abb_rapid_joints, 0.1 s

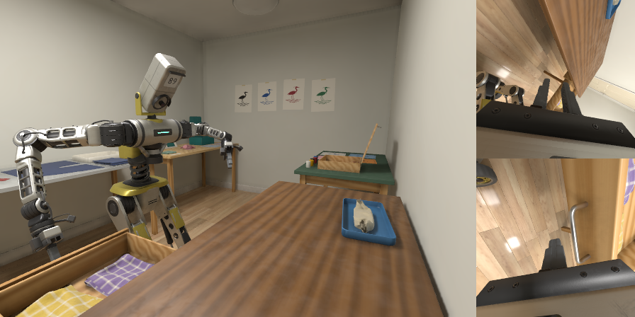R joints 91 144 -145 110 -75 15 -148, 87 -487 707, 51 0 -86, 86 -1 51, 0. L joints 94 109 -105 137 107 -40 -126, 329 268 949, 48 -59 -66, 41 -51 75, 24. Torso joints 379. Base. Camera 972 -856 1203, -46 87 -17, 88 47 0
T_ROB_R: MoveAbsJ [91.2,143.7,-145.5,110.3,-75.1,15.0,-148.2], vmax, fine, tool0;
T_ROB_R: g_MoveTo 0.0;
T_ROB_L: MoveAbsJ [94.0,109.3,-105.0,137.2,107.5,-39.7,-126.1], vmax, fine, tool0;
T_ROB_L: g_MoveTo 24.2;
Set_torso [379.4];
Set_base [0.0,0.0,0.0];

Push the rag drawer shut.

T_ROB_R: MoveAbsJ [93.7,144.4,-146.7,108.9,-74.8,15.2,-149.9], vmax, fine, tool0;
T_ROB_R: g_MoveTo 2.8;
Set_base [0.2,0.0,0.0];
